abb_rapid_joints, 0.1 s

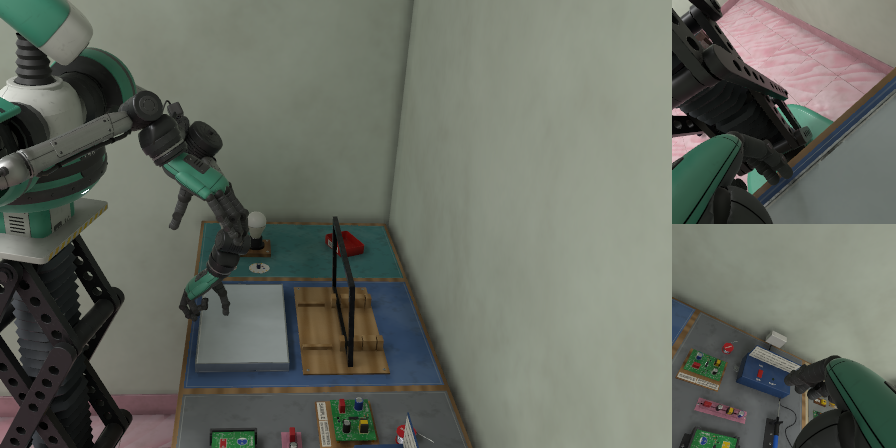R joints 108 72 -87 127 -104 82 -124, 423 -221 471, 0 0 -100, 100 0 0, 96, tips 15 -12 123, 21 106 124, 4 106 125, -13 107 122, -28 104 102. L joints 48 40 -86 96 76 -84 -115, 298 152 50, 21 10 -97, 97 12 22, 59, tips 15 -9 125, 24 -81 126, 6 -84 125, -10 -40 66, -21 -39 59. Torso joints 422. Base. Camera 779 -1264 1015, -12 89 -43, 98 17 7
T_ROB_R: MoveAbsJ [108.3,71.7,-86.6,127.2,-103.6,82.1,-123.8], vmax, fine, tool0;
T_ROB_R: g_MoveTo 96.0;
T_ROB_R: Set_thumb [15.0,-12.0,123.1];
T_ROB_R: Set_index [21.1,105.6,124.2];
T_ROB_R: Set_middle [4.0,106.3,125.3];
T_ROB_R: Set_ring [-12.5,106.7,121.6];
T_ROB_R: Set_little [-28.1,104.4,102.2];
T_ROB_L: MoveAbsJ [47.9,39.9,-86.0,95.8,75.5,-84.3,-114.9], vmax, fine, tool0;
T_ROB_L: g_MoveTo 59.2;
T_ROB_L: Set_thumb [14.9,-8.8,124.6];
T_ROB_L: Set_index [23.7,-81.4,125.7];
T_ROB_L: Set_middle [5.9,-84.5,125.4];
T_ROB_L: Set_ring [-10.0,-40.0,65.9];
T_ROB_L: Set_little [-21.1,-39.2,59.2];
Set_torso [421.7];
Set_base [0.0,0.0,0.0];

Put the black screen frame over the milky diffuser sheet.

T_ROB_L: MoveAbsJ [48.2,41.1,-85.6,98.9,75.8,-85.2,-113.3], vmax, fine, tool0;
T_ROB_L: g_MoveTo 60.3;
T_ROB_L: Set_thumb [14.8,-9.4,124.3];
T_ROB_L: Set_index [23.7,-84.4,125.7];
T_ROB_L: Set_middle [6.0,-84.2,125.4];
T_ROB_L: Set_ring [-10.0,-40.0,65.1];
T_ROB_L: Set_little [-21.6,-39.1,59.4];
Set_base [0.0,0.1,0.0];
